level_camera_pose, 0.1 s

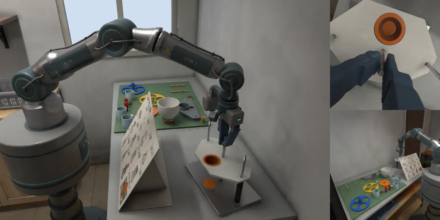R 205 533 716, 1 100 -1, -37 1 93, 9. Base. Camera 733, -1 49 87, 100 1 0
R551633429501600499463501593009 B500500500

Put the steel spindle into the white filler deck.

R551634429501600499463501593000
